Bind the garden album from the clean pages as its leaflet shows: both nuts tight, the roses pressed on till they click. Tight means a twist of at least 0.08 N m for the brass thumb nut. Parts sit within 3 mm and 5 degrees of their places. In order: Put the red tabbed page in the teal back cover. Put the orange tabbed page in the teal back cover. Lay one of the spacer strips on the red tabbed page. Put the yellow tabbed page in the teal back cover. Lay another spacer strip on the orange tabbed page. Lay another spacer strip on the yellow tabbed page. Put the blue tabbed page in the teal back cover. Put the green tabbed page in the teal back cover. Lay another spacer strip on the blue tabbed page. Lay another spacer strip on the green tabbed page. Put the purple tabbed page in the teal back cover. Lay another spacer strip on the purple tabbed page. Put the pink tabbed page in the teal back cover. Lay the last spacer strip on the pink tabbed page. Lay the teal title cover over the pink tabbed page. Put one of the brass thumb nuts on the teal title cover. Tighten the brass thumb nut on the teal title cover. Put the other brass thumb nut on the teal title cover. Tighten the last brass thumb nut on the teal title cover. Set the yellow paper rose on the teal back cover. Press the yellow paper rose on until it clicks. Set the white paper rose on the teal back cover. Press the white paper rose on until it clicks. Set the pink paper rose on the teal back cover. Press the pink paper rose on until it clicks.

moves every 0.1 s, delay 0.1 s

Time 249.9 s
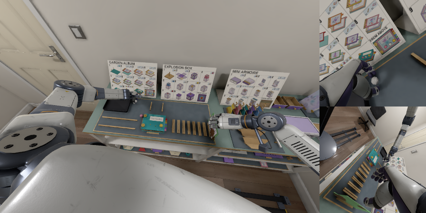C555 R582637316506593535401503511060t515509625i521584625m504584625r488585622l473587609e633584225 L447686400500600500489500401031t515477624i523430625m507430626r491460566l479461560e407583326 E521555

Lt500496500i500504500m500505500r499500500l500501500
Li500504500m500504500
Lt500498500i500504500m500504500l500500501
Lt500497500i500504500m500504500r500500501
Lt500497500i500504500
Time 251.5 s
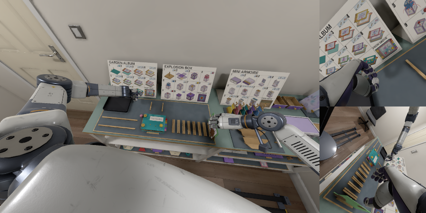C555 R582637316506593535401502511060t515509625i521584625m504584625r488585622l473587609e633584225 L451673393500600500489500401016t515470624i524438625m507438625r490460560l478460555e399574324 E521555

L536499450
L537501450e504508500
L537501450e509510503
L537500450e512513504
L536501450e515517504
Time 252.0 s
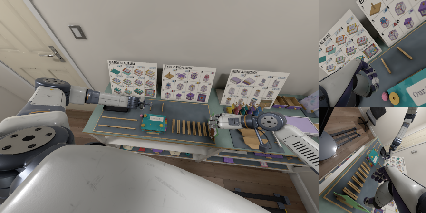C555 R582637316506593535401503511060t515509625i521584625m504584625r488585622l473587609e633584225 L469670369500600500489500401016t515470624i524438625m507438625r490459559l478460554e399577323 E521555

L536501450e519520504
L536501451e523522504
L535502452e526524504
L528505462e524522502
L520508472e519518500
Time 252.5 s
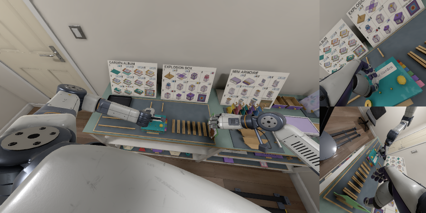C555 R582637316506593535401503511060t515509625i521584625m504584625r488585622l473587609e633584225 L488670343500600500490500401016t515470624i524438625m507438625r490459559l478460554e409587325 E521555

L510506486
Lt501494499
hold
hold
L499502501
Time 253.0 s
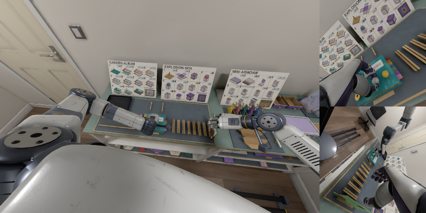C555 R582638316506593535401503511060t515509625i521584625m504584625r488585622l473587609e633584225 L493673336500600500489500401016t516469625i524438625m507438625r490459559l478460554e414593325 E521555

L499505501
L499506501
L499506500
L500505500
L500505499
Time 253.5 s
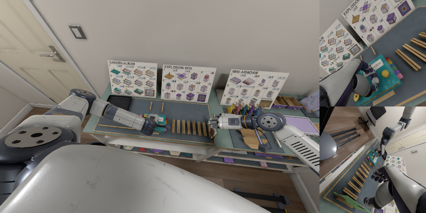C555 R582638316506593535401503511060t515509625i521584625m504584625r488585622l473587609e633584225 L492675336500600500489500401016t516469625i524438625m507438625r490459559l478460554e414593324 E521555

Lt500495498m500502499
L500501500
hold
hold
hold
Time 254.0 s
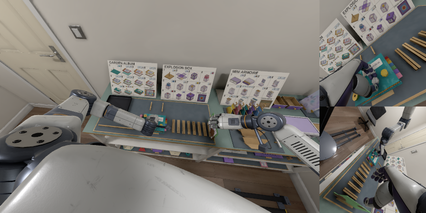C555 R582638316506593535401503511060t515509625i521584625m504584625r488585622l473587609e633584225 L493676336500600500489500401016t516469624i524438625m507438625r490459559l478460554e415594324 E521555

Lt500497500i500501500
L500499500t500499500i500501500m500501500
Lt500501500i500498500m500498500
L500498500t500503500i500496500m500496500
L500495500t500505500i500495500m500495500
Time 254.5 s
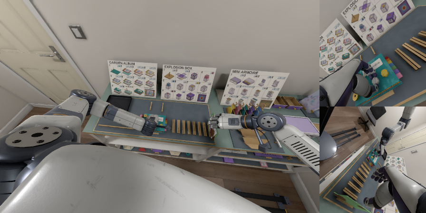C555 R582638316506593535401503511060t515509625i521584625m504584625r488585622l473587609e633584225 L493676336500600500489500401019t516471624i524437625m507437625r490459559l478460554e414594324 E521555

L500493500t500504500i500496500m500495500r500500501l500500501
L499493499i500497500r500501503l500500502
L498493496r500502503
L496495492r500502503l500500502
L494498488t499501500r500500502
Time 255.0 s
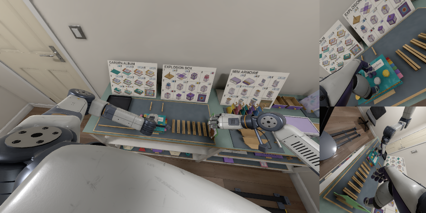C555 R582638316506593535401503511060t515509625i521584625m504584625r488585622l473587609e633584225 L492672335500600500489500401028t516475624i524431625m507431625r490460562l478460556e413593324 E521555

L494501488r500500502l500500502
L496503492r500500502e499500500
L498504496r500500502
L499504499l501501502
L500504500r500499501
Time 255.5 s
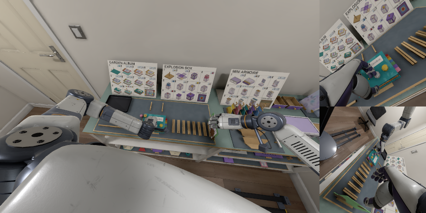C555 R582637316506593535401503511060t515509625i521584625m504584625r488585622l473587609e633584225 L490673331500600500489500401029t515476624i524432625m507431625r490461565l478460558e412593323 E521555

L499505500i499499500
L499505500
Li500498501
L499504500i500498501
hold
L499504499i500497501
L499501499
L498497501t500502500i500494501m500497500
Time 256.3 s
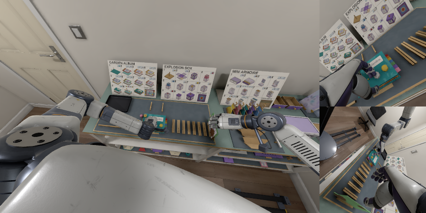C554 R582637316506593535401503511060t515509625i521584625m504584625r488585622l473587609e633584225 L490673331501600501489501401029t515476624i523432625m507431625r490460566l479461560e412593323 E521555

L492493508
L486490517
L475493529i500501500
L466497540e472473496
L460500546e472471495
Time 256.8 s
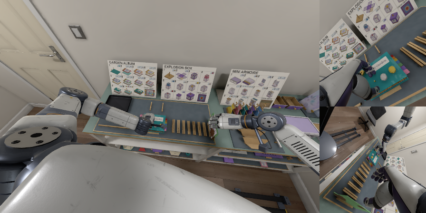C555 R582637316506593535401502511060t515509625i521584625m504584625r488585622l473587609e633584225 L484670337500600500489500401035t515477624i523427626m507428625r490460566l479461560e406588323 E521555

L460501547
L462506544
L467512539
L478521524
L491525510
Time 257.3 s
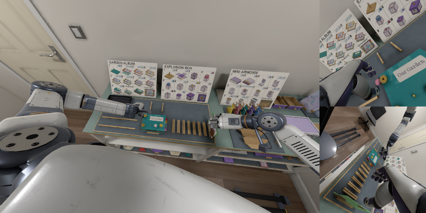C555 R582637316506593535401503511060t515509625i521584625m504584625r488585622l473587609e633584225 L465673360500600500489500401034t515477624i523428626m507428625r490460566l479461560e395577319 E521555

L500518501
hold
hold
hold
hold
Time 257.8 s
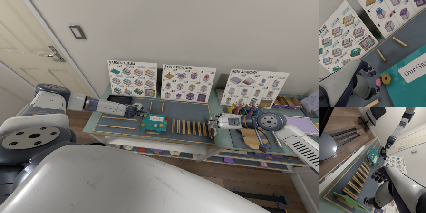C555 R582637316506593535401503511060t515509625i521584625m504584625r488585622l473587609e633584225 L463680362500600500489500401034t515477624i523428626m507428625r490460566l479461560e396580319 E521555

L500511499e506503503
L501520499
L501518499
L500510500
hold
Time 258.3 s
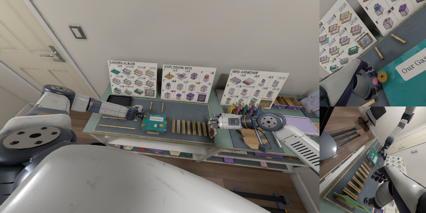C555 R582638316506593535401503511060t515509625i521584625m504584625r488585622l473587609e633584225 L463686362500600500489500401034t515477624i523428626m507428625r490460566l479461560e399583320 E521555

hold
hold
L500500500t500489500i500507499m500511500
hold
Lt500496500i500506500m500505500
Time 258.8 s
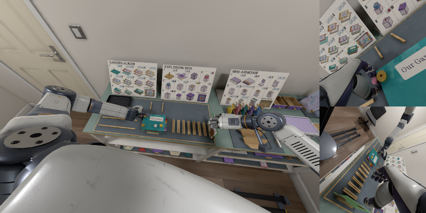C555 R582638316506593535401503511060t515509625i521584625m504584625r488585622l473587609e633584225 L463687362500600500489500401030t515475624i523430626m507431625r490460566l479461560e399584320 E521555

Lt500499500i500504500m500501500
Lt500502500i500504500
Lt501498499i500501499m499502499
Lt501494498i500501499m499503498r500500497l500500498
Lm500503499
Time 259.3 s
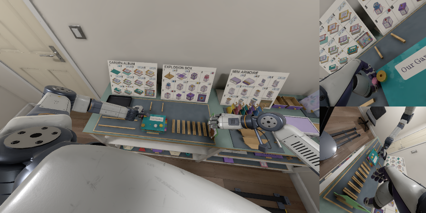C555 R582638316506593535401503511060t515509625i521584625m504584625r488585622l473587609e633584225 L463687362500600500489500401018t515471624i524437625m507437625r490460566l479461560e399584320 E521555

L500498500r500500497l501500497
L500495500i500502500r500500497
L500489500t500497500r500500497l501500498
L500481500t500498500r500499498l500499498
L503472497
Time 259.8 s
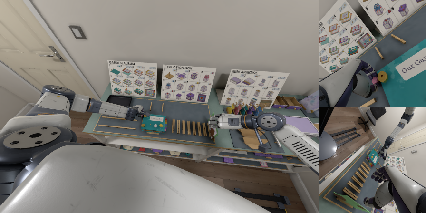C555 R582638316506593535401503511060t515509625i521584625m504584625r488585622l473587609e633584225 L463684362500600500489500401016t515469624i524436625m507438625r490460561l479461556e398583320 E521555

L508464491t500496499
L517469480e496490502
L527483468e507502506
L535496460
L536500458t500495499i499502499m500503499r499499499
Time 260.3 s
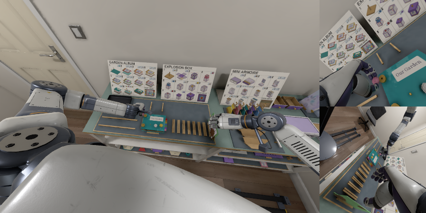C555 R582637316506593535401503511060t515509625i521584625m504584625r488585622l473587609e633584225 L469670354500600500489500401016t515469624i524437625m507438625r490459560l479460555e396578320 E521555

L531503464t500496499m500502499
L522508474
L512509485t500497499i500501500
L505505493
L501501499r500500501
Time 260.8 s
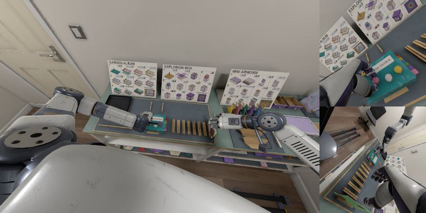C555 R582637316506593535401503511060t515509625i521584625m504584625r488585622l473587609e633584225 L483672338500600500489500401016t515469624i523437625m507439625r490458560l479460554e405588322 E521555

hold
hold
L499502501
L498504502e501498502
L498506501
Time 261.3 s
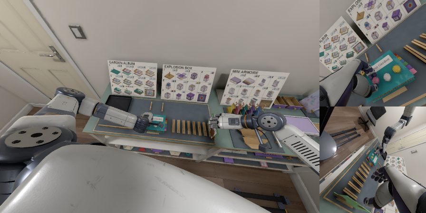C555 R582637316506593535401503511060t515509625i521584625m504584625r488585622l473587609e633584225 L483673338500600500489500401016t515469624i524437625m507439625r490459561l479460555e405588322 E521555

L499506501
L500506500
L500504500
hold
L500501500
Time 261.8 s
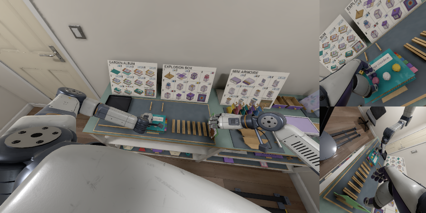C555 R582637316506593535401503511060t515509625i521584625m504584625r488585622l473587609e633584225 L482676339500600500489500401016t515469624i524437625m507439625r490459561l479460555e406589322 E521555

hold
hold
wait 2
L500500500t500497500m500501500
Lt500499500i500501500
L500499500t500501500i500499500m500499500
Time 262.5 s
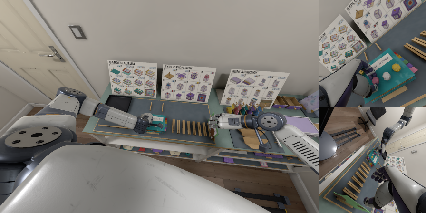C555 R582637316506593535401503511060t515509625i521584625m504584625r488585622l473587609e633584225 L482676339500600500489500401017t515469624i524437625m507439625r490459561l479460555e406589322 E521555

L500498500t500503500i500496500m500497500
L500495500t500505500i500495500m500495500
L500493500t500504500m500494500r500500501l500500501
L499492499t500503500r500501503l500500502
L498493497i500499500l500500502
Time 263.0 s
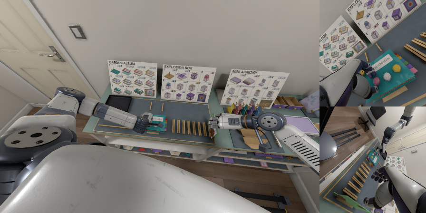C555 R582637316506593535401503511060t515509625i521584625m504584625r488585622l473587609e633584225 L482674338500600500489500401027t515474624i524432625m507433625r490459561l478460555e406588322 E521555

L496495492m500499500r500501503l500500502
L495498488r500500502l500500502
L495501489r500500502
L497503492
L498504496l501501501
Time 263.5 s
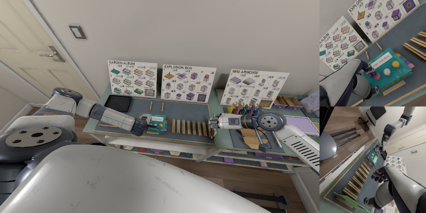C555 R582637316506593535401503511060t515509625i521584625m504584625r488585622l473587609e633584225 L480672334500600500489500401029t515475624i524431625m507431625r490460565l478460558e403588321 E521555

L499504498
L500504500
L500506500
hold
Li500498501
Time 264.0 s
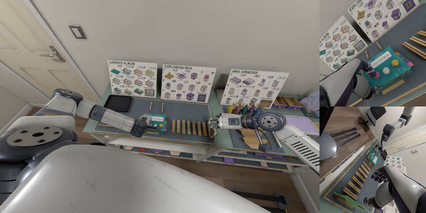C554 R582637316506593535401503511060t515509625i521584625m504584625r488585622l473587609e633584225 L480673334501600501490501401028t515475624i523433625m507431625r490460566l479461559e403589321 E521555

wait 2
L499501499i501496501
L498496499t500506500i501490501m500493500e500495503
L495484501499498501500t500518500i501476500m500482500
L489471504500495500500t500519500i500478499m500481500
L474462509500492500500i499489499
